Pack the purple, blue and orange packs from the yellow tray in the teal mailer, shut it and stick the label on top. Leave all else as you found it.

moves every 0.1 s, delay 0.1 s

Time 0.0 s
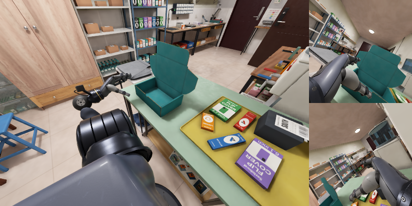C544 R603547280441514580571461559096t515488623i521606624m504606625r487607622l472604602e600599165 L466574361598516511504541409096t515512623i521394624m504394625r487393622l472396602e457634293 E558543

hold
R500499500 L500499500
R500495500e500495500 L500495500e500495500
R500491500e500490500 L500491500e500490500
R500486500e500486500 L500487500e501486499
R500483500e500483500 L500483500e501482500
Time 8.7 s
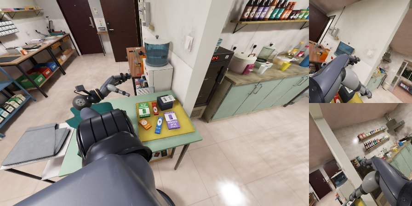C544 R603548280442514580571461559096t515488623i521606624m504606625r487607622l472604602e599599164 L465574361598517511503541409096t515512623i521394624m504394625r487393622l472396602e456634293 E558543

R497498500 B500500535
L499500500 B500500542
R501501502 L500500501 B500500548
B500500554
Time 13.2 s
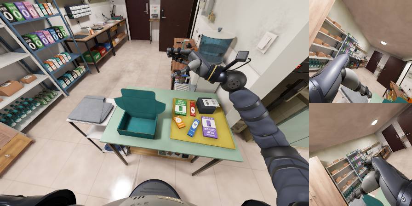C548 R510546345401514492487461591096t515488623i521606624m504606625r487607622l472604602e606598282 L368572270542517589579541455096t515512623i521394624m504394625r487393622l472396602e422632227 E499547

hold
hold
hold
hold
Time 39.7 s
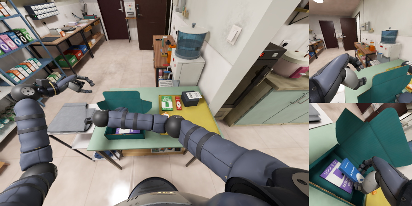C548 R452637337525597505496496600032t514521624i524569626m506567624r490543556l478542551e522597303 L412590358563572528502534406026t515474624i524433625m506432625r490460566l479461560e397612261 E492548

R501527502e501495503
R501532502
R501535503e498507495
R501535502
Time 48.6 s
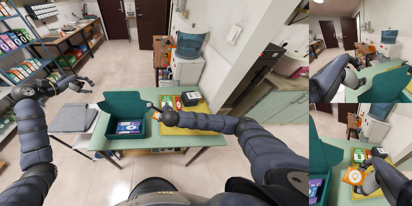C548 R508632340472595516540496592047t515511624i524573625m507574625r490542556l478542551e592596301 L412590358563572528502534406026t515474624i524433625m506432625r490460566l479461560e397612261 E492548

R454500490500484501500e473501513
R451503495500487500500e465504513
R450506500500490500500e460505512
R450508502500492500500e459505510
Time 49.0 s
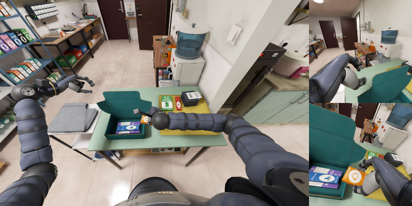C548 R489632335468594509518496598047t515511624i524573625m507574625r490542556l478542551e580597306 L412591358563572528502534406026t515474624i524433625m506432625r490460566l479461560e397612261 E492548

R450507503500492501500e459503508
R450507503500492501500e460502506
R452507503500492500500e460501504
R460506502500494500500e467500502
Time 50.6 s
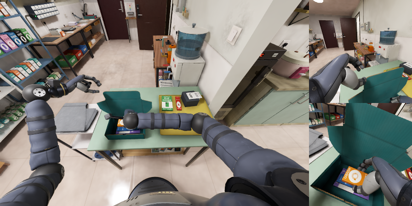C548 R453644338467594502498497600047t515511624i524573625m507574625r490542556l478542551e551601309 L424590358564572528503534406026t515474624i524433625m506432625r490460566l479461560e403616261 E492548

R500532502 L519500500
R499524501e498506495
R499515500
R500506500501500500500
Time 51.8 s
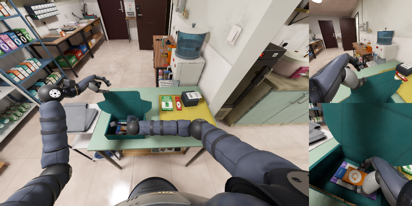C548 R453659339467594503498496600047t515511624i524573625m507574625r490542556l478542551e550606305 L435592358564572528503534406025t515473624i524433625m506433625r490460566l479461560e407618262 E492548

R501499500t500498500i500502500m500502500 L500519500500499500500t500496500i500504500m500505500
R505501500500500498500t500497500i500503500m500503500 L499511500i500504500m500505500
R510504500499500496500t500496500i500504500m500504500 L500504500t500497500i500504500m500505500
R512505500499500495500t500490500i500514500m500514500r500500503l500498504 Lt500497500i500504500m500505500
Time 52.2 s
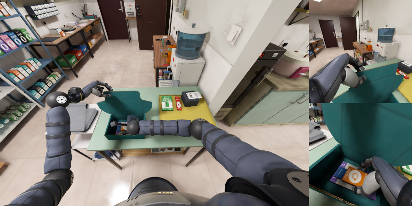C548 R454659339468595503498496600053t515508624i524576625m507576625r490542556l478542551e551606305 L435600358563572529504534406014t515468624i524439625m506440625r490460566l479461560e409621258 E492548

R512505501500500495500t500484500i500522500m500521500r500499504l500499503 Lt500497500i500504500m500505500
R510507501500500496500t500483498i500524499m500525500r500500505l501498506 Lt500496500i500504500m500505500
R507510500499500496500r500500504l500500503 Lt500496500i500505500m500505500
R504513500499500496500i500507499r500500503l500500503 Lt500496500i500505500
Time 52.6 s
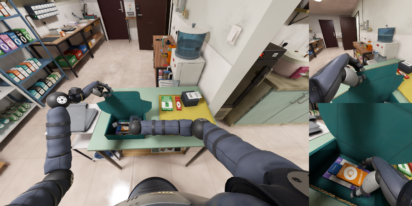C548 R459662339474597502497497600092t515492624i524599626m507598626r490542560l478540555e553606305 L435600358563572529504534406005t515465624i524443625m506446625r490460566l479461560e409621258 E492548

R501514500500499497500t500499500r500500502l500500502 Lt500498500i500502500
R499514499r500500502e495501499 Lt500494498i499502499m499502499l500500499
R499513499500500499500 L500500499501500500500t501488496i498505498m499505497r500500497l500500498
R500510499r500499501l501500501 L500501496508501500500t501483493i498508496m499507495l500500497
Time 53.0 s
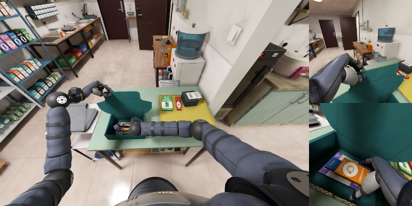C548 R460667339479598502497497600096t515487623i524605625m506606625r490542564l478540558e551606304 L435600359563572529504534406001t515463624i524445626m506449626r490460566l479461559e409621258 E492548

Ri499501500m500500501r500499501 L500502494515501500500t502485494r500500497
R500508499i499502499 L499503492517500500500t502484494i498509496m500508496r500500497l501499497
Rr500499501l500499501 L499503492518499501500r500500497
Ri500501500 L500504491518500501500m499507497r500500497l501499498
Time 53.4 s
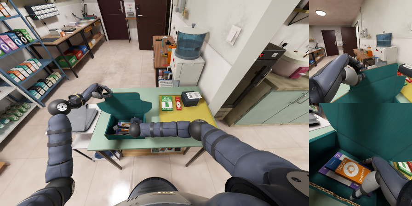C548 R460668340479598504497495600096t515487623i523606624m506606624r490541565l479540559e550607305 L435600356563566541503551414000t516461624i524445625m506449624r490460562l479461556e412625251 E492548

Rt501500500 L500505490518500500500t500485495r500500497l500500498
Ri500499501m500500502 L500508490518500500500
L500510491518500501500i498511496r500499498l500500498
R501508500t501500500 L501512491518501501500
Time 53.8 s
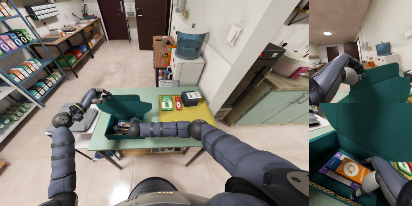C548 R460668340479598504497495600096t515488623i523606624m506607625r490540566l478539560e550607305 L435601352562551560503575434000t517460624i524443626m505450625r490460559l479460553e420631238 E492548

L501515492517501500500t498487495i497514495r500499499l500499499e516506484
Ri501501500 L501518493517501500500e515505486
Rm499499501 L501522494516500501500t496490496m500508496r499499499l500499499e518505491
L501525496515500501500e518504495
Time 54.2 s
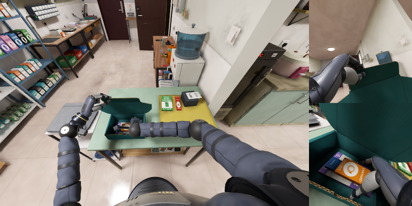C548 R460668340479598504497495600096t515488623i523605625m507607625r490540566l478539560e550607305 L435604348562535570502588453000t519457623i524441627m505448625r491459557l478459552e424633234 E492548

L501526499513500501500t494494497i497516494m500511494r500499499l500499499e513503499
L501525502510501500500e508502502
Rt500499499 L501523503508501500500e503500503
Rt500498499m499498501 L501522504507501500500t496489496i498509496r499499499e498499504
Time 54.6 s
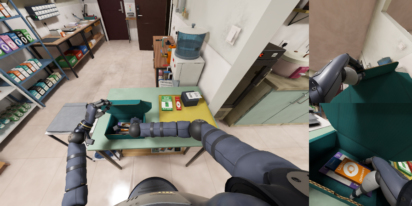C548 R460668340479598504497495600096t515489623i524606624m506607625r490540566l478539560e550607305 L435611345561521576502596473000t517459623i524446625m508446626r490458556l478458551e430634232 E492548

L501521505505501501500e496499505
Rt500499500 L500520507504501501500t498486495i499505498m497511495e499499509
Rm500498501 L501520509504501500500e502499513
L501521509505501500500i499502500m497513494r500499500
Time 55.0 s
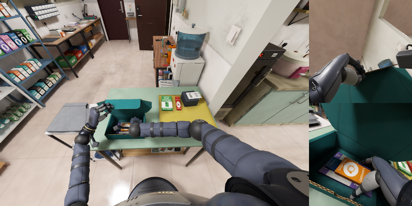C548 R460668340479598504497495600096t515487623i524606624m506607625r490540566l478539560e550607305 L435618346561513578501599483000t515462624i523449624m508445627r490458556l478458551e430634234 E492548

Rt500500499 L501521507505501501500
L501517505t504487496i499503499m498518492
hold
Rt499499499m499497502 L502509503497501500500
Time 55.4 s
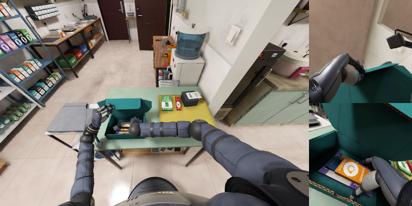C548 R460668340479598504497495600096t516487622i524606624m506607625r490540566l478539560e550607305 L434622348561505579501600493002t511460623i523447625m508438629r490457556l478458551e432633240 E492548

Rt499497499 Lt505489496i499506498m496521490
Rt499497499
Rt500500501 Lt506489496i499505498m494522489
Rt500502502
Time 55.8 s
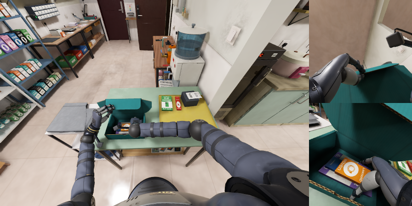C548 R460668340479598504497495600096t515485621i524606624m506607625r490540566l478539560e550607305 L434623348561505579502600493002t512460624i524447625m512439629r490457556l478458551e432633240 E492548

Lt505492498i499503499m498517493
Rt500503501m499496501 L499506503t504497500i500499501m509507498
L499503502t501500500i501497501m509501499
L501499503t500502499i500497500m503499499
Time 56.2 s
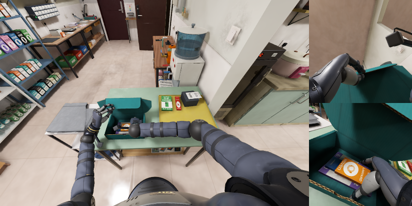C548 R460668340479598504497495600096t515486622i524606624m506607625r490540566l478539560e550607305 L435623348561505579501600492003t513461624i524448625m507438629r490457556l478458551e432633240 E492548

R501508500t501503501m500496502 L501497502t500504499i500496499m502496499
L501499500t500505500i500495500m501495499
R501508500 L500501498498500500500t501513501i501486500m499490498r500501502l500501501
Rt500503501 L499500491495500500500t502520501i501480499m497486498r500502506l501502505
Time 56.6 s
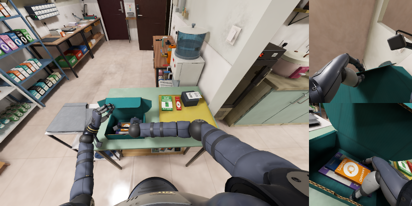C548 R460668340479598504497495600096t515487623i524606624m506607625r490540566l478539560e550607305 L435622348562507579501600490011t513464623i524441625m511435628r490457556l478458551e431634239 E492548

L496498484491499500500t502526501i499471498m497482498r500501504l500502504
Rm500496501 L491497479486498500500t501527500i497465496m498477498r500501506l501502506
L484496480483497500500t501525499i497473498m498472496r500501505e474495459
L477495491482497500500t500516499i499491501m496476496l501500504e462490470
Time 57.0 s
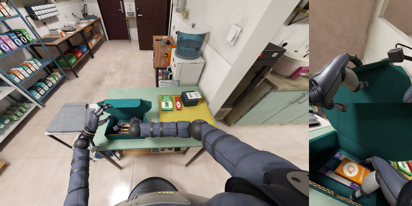C548 R460668340479598504497495600096t516488623i524606624m507607625r490540566l478539560e550607305 L433621341560518578501597477066t514492625i524408624m508412626r490459561l478460556e429634228 E492548

L470495504483497499500i501501502m497488498l500500502e458487486
L466496512483497499500t500502500m499503502r500500501e454484496
Rm499495502 L464498515482497500500i501502501m501508502e449479500
L464497515482497500500m501507502e447472503
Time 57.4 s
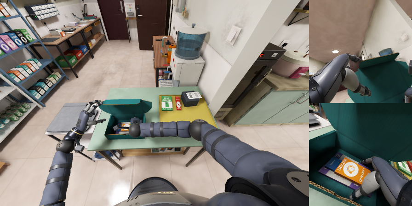C548 R460668340479598504497495600096t516488623i524606624m506607625r490540566l478539560e550606305 L421620340557537573503588453096t515508624i523398625m505392623r490460565l478461559e411628219 E492548

Rt499502500 L464496516482497500500e446466506
L465497517482497500500e448461509
L468499518482496500500e451457513
L475501522482496500500e457455519
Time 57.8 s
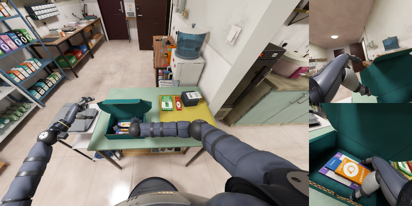C548 R460668340479598504497495600096t515488623i524606624m506607625r490540566l478539560e550606305 L406619346554556563505572431094t515507624i524399625m506398625r490460566l478461560e388614222 E492548

L482503526482497499500e465456528
L489506531482497499500
Rt500504501m500495502 L495509534482497500500
L498511535482496500500
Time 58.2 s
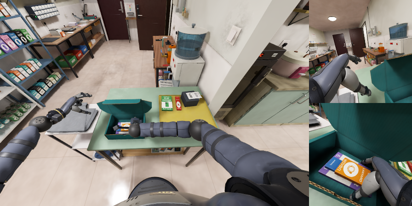C548 R460668340479598504497495600096t515488623i524606624m506607625r490540566l478539560e550607305 L397621356552571548510551414094t515507624i524399625m506399625r490460566l478461560e373596234 E492548

L501513536482496500500
L505514535483497500500
Rt500503500 L509515531486497500500
Rm500495501 L510514519492498501500
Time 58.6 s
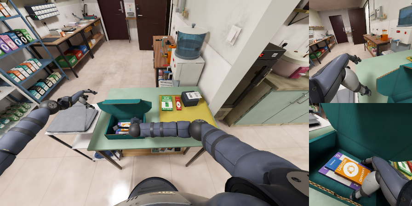C548 R460668340479598504497495600096t515489623i524606624m506607625r490540566l478539560e550607305 L397626370550581530514527405094t515507624i524399625m506399625r490460566l478461560e374590254 E492548

L509512507
L505507502
Rt499504501
L500501501
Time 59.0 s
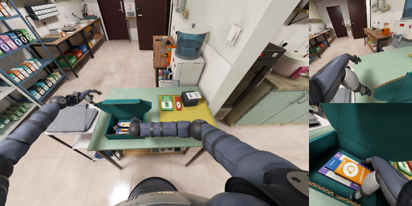C548 R460668340479598504497496600096t516490622i524606624m507607625r490540566l478539560e550606305 L401631375549583525515520403094t515507624i524399625m506399625r490460566l478461560e377591260 E492548

hold
hold
hold
Rt499503501
hold
hold
Rm499495502
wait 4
Rm500495502
hold
R501509499 L500502500t500495500i500505500m500505500
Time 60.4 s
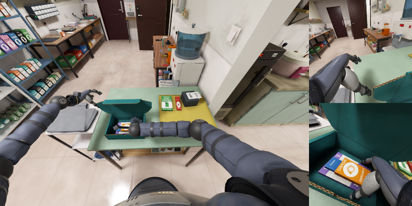C548 R460668340479598504497496600096t515490623i524606624m506606625r490540566l478539560e550606305 L401630374549583525515520403094t515507624i524399625m506399625r490460566l478461560e377591260 E492548

R501512499 L503503495500501498500t500494500
R501514499 L506504488499503497500t500495500i500505500m500505500
R501514499t500502500 L508505483497509495500t500495500i500505500m500505500
L509506482495514493500t500495500i500505500m500505500
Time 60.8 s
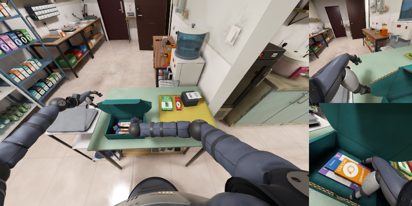C548 R460668340479598504497495600096t515490623i524606624m506606625r490540566l478539560e550607305 L403631369554582521510518402079t514500624i524406625m506405625r490460566l478461560e376592257 E492548

L512506483495517492500t501495500i500505500m500505500
L516506484494518492500t502496500i500505500m500505500
L519504485494517493500t503496500i500505500m500505500
L520502486494517494500t503496500i500505500m500505500
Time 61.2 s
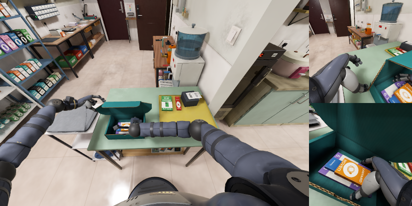C548 R460668340479598504497495600096t515489623i524606624m506606625r490540566l478539560e550607305 L409633361564576501489511401066t512492624i524412625m506411625r490460566l478461560e378594258 E492548

Rt500503501 L521502488493517494500t503496500i500505500m500505500
L523502491493517494500t503496500i500505500m500505500
Rm500496501 L522501495493515493500t503496500i500505500m500505500
L521501498493511492500t503496500i500505500m500505500
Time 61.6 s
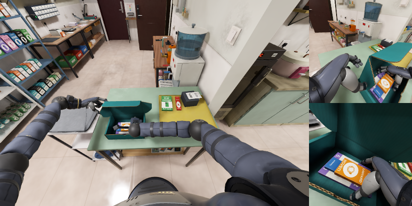C548 R460668340479598504497495600096t515489623i524606624m506606625r490540566l478539560e550607305 L419633355568570478465505407053t512486624i524418625m506417625r490460566l478461560e382595265 E492548

L518501501493506492500t503496501i500505500m500505500
Rm500497502 L515500504494502491500i500505500m500505500
L512499505495501491500t503501500i499500500m500505500
L510500506496500492500t503501500i500499500m500505500
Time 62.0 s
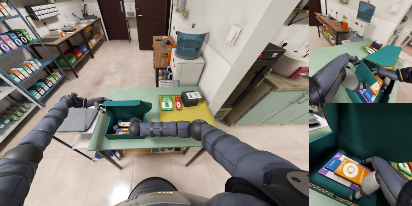C548 R460668340479598504497496600096t515489623i524606624m506606625r490540566l478539560e550607305 L427632354574558466457502410046t512484625i524423625m506423625r490460566l478461560e388596272 E492548

Rm501497502 L508501506497498493500m500505500
L506502506497496493500m500505500
L503502505497494496500m500505500
Rt500503500m500497502 L502502504499493498500m500505500
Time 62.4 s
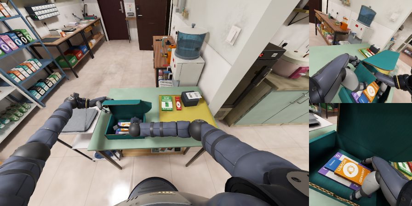C548 R460668340479598504497496600096t515489623i524606624m506606625r490540566l478539560e550607305 L430631356581548466460502408046t513486624i524421625m506430625r490460566l478461560e392597275 E492548

Rm500498502 L501502504500493499500m500505500e492503488
L501502504500494500500t502491499i500504500m500502499
Rt501503501 L501502504499494500500t503475496i499511499m500507497r500500498l501499498
L501502504499493500500t504462489i498518496m500513493r500500497
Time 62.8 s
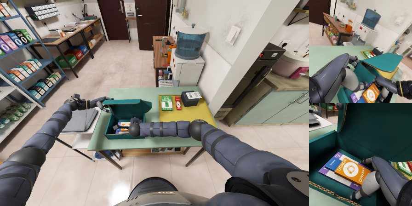C548 R460668340479598504497496600096t515490622i524606624m506607625r490540566l478539560e550607305 L431631357584547473469502405040t514483624i524424625m506434625r490460566l478461560e389599271 E492548

Rm500497502 L501502504500493500500t504466489i498516496m500515493r500500497l501499497
L501501504500493500500t502476491i499515496m499520492r500500497
L500501504500493499500i499512497m499520492r500500497l500500498
Rt500503501 L500501504500493499500t501483493i499512497m499521492l500500498
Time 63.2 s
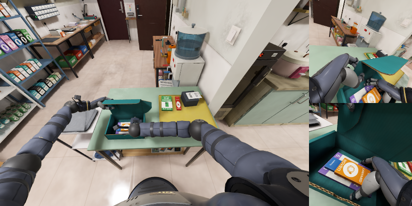C548 R460668340479598504497495600096t515490623i524606624m506606625r490540566l478539560e550607305 L432631358586547482479502402004t515460620i522439623m505441623r490459562l479460556e387600266 E492548

L501502503500493500500t502480491i499512496m501521490r500500497l500500498
L501502503499494500500t502478490i499512496m501521490l500499498
L502502504499497500500t502476489i499512496m500521489r500499497l500499498
L502503504499498500500t502475489m499521488l500499498
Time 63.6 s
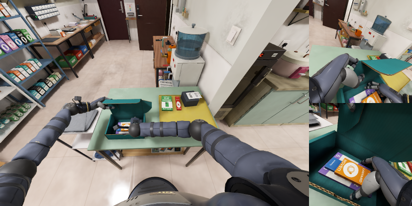C548 R460668340479598504497495600096t515490623i524606624m506606625r490540566l478539560e550607305 L432631359588547491488502401003t515462621i522443623m506445624r490459559l478459553e386602262 E492548

Rt501502500
hold
Lr500499499l500499499
Rm501498501
hold
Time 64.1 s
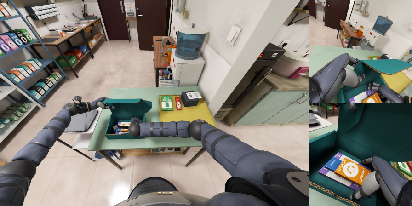C548 R460668340479598504497496600096t515490623i524606624m506606625r490540566l478539560e550607305 L432631360588547492490502401003t515462622i522443623m507445624r490458556l478458551e385602261 E492548

hold
Rt502503501
hold
hold
Lt500475488r500499500
Rm501498502
Rt501503501
hold
hold
hold
Lt500476489i499511495m498521487
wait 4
Rt501502500m500499501
hold
hold
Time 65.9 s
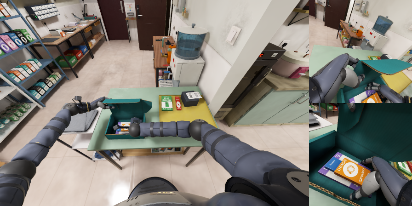C548 R460668340479598504497496600096t515490623i524606624m507606625r490540566l478539560e550607305 L432631360588547492490502401003t515462622i523444623m506445624r490457556l478458551e385602261 E492548

Lt499476490m499521487
Rt501503501m500498502
hold
hold
Rt502503501
L503503502
hold
Rt502502500
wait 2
Rt502503501
hold
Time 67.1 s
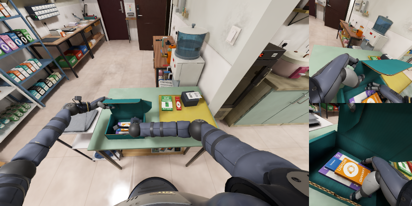C548 R460668340479598504497496600096t515490623i524606624m506606625r490540566l478539560e550607305 L432630360588547492490502401003t514463622i523444623m506446624r490457556l478458551e385602261 E492548

Rm501498501
hold
Lt498476489i498511495
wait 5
Rm500498502
hold
Lt498480492i498510496m499519489
L503503500t499491497i499504498m500508496
L502503499t500501500i500499500m500499500
L501503498t500502500i500498500m500498500
